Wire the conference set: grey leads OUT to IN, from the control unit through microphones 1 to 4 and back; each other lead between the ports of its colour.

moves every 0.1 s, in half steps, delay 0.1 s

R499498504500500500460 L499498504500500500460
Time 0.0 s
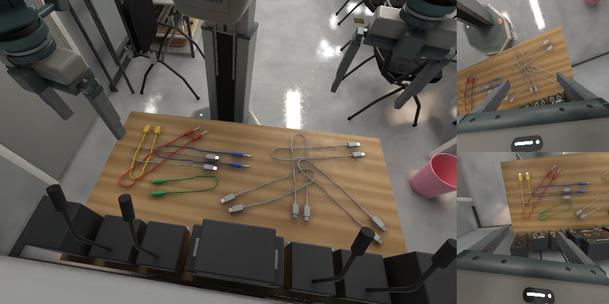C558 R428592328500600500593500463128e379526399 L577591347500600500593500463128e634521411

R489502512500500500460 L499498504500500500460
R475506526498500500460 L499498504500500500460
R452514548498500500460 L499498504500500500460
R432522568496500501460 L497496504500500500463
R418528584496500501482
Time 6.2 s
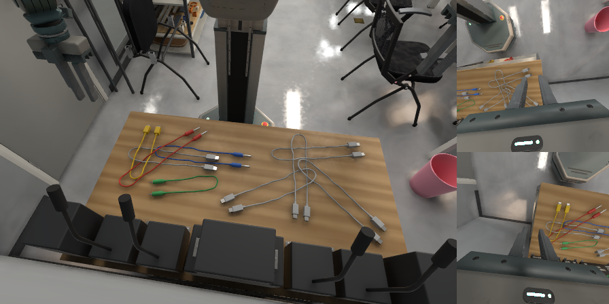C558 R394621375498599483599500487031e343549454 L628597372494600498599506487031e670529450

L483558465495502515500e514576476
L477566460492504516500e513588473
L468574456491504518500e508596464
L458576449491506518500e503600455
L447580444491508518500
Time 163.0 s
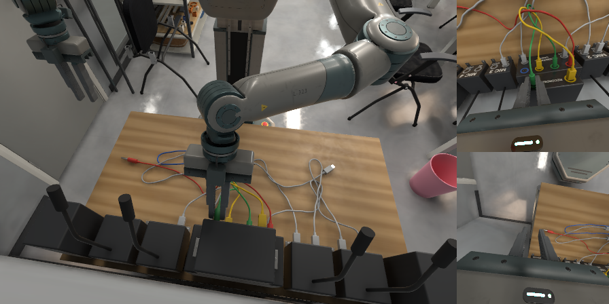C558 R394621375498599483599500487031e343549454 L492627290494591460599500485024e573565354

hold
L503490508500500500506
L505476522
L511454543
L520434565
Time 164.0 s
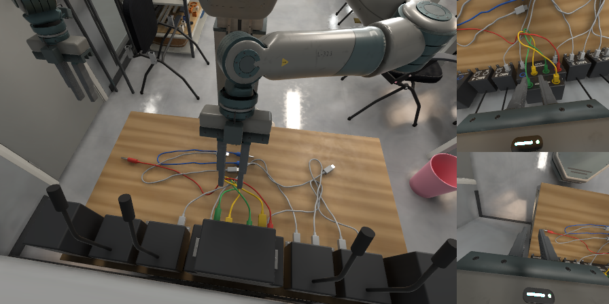C558 R394621375498599483599500487031e343549454 L507615308494591459599500484030e594559357

L621506557502506501500
L621510557502506501500
L621510557500508500500e625504559
L621510557500508500500
L621508557501508498500
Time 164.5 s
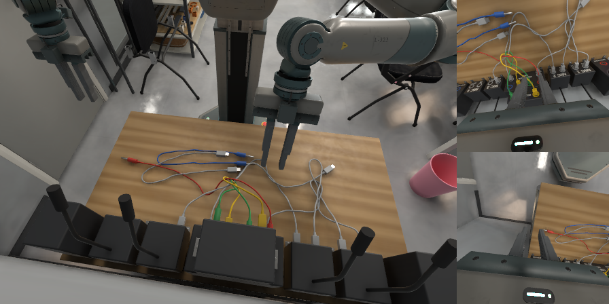C558 R394621375498599483599500487031e343549454 L533616320491591458598500479030e621560368

L621508557501508498500
L619508556500508500500
L619508556500506500500
L619508556500506500500
L619508556500506500500
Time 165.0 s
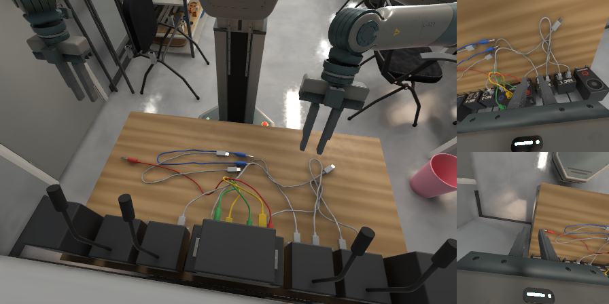C558 R394621375498599483599500487031e343549454 L558618332489590459597500474030e646561388

L619508556500506500500
L619508556500506500500
L619508556
L610508552500504500500
L596506545
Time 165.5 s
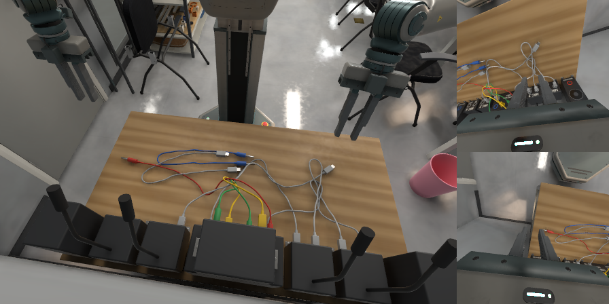C558 R394621375498599483599500487031e343549454 L581620342487590459595500470030e664559416

L568504534
L537502520
hold
hold
hold
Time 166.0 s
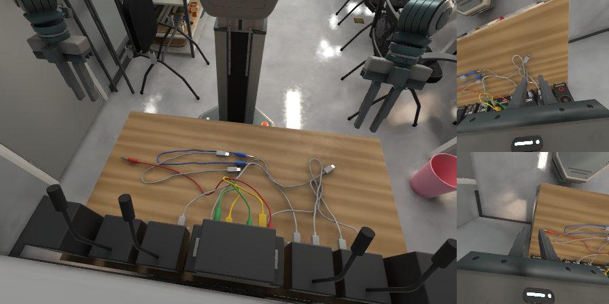C558 R394621375498599483599500487031e343549454 L592621347487590459595500469030e669558427

hold
hold
R505498503499500497500
R515500501501502494500
R529502500501504489500
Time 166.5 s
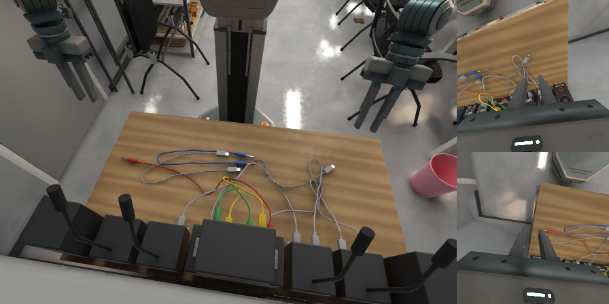C558 R395621375500599483599498486031e343549454 L592621347487590459595500469030e669558427

R545502499501506483500
R558500499502506477500
R572498498503508470500
R584496500505512465500
R598492500507514461500e508498475
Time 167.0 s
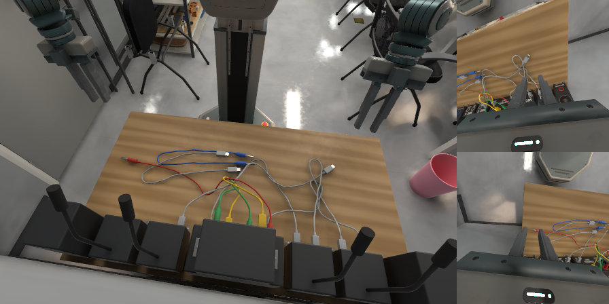C558 R407621375515598485596482481031e344550451 L592621347487590459595500469030e669558427

R610486497508518455500e507498475 Le498496495
R620478495511520450500e506502474
R627468494515524445500e507506472 Le498492495
R630458491518528442500e508506469
R634448488523534438500e512508466
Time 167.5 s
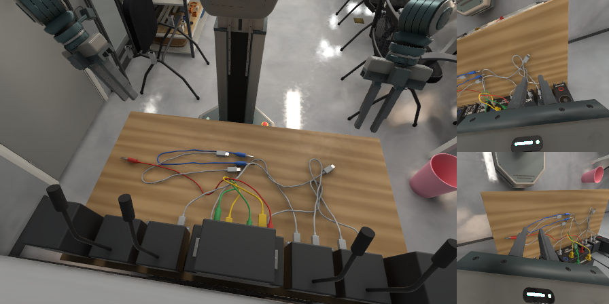C558 R433617373547588488580452463031e345550445 L592621347487590459595500469030e669557427

R636432480526538435500e508512469
R632422474531542430500e512516466
R625412464536544429500e513516462
R615406453541548427500e513520462
R603400440546552427500e516520461
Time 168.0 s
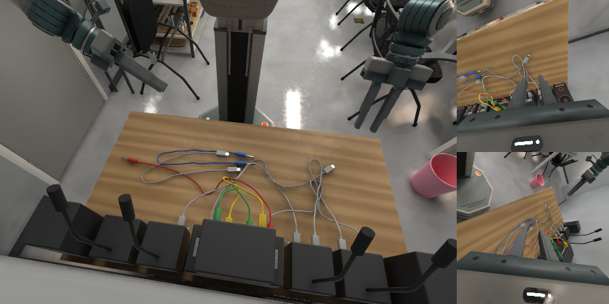C558 R461600367580558486534436431031e348552438 L593621347487590459595500469030e669557427

R588398427552554427500e515522459
R571404416559558426500e517524459
R551414402564560426500e520530458
R533428392569562429500e519532460
R514448383573562430500e522534457
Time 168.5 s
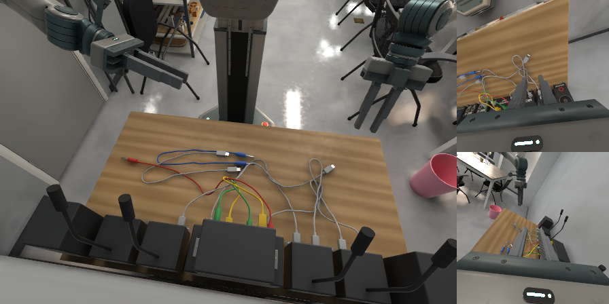C558 R476580346591519463467478408031e352556429 L593621347487590459595500469030e669557427

R499472380578564433500
R486498380582564435500
R475524384585566438500
R470548395587564442500e529540458
R470570409588562444500e532536455
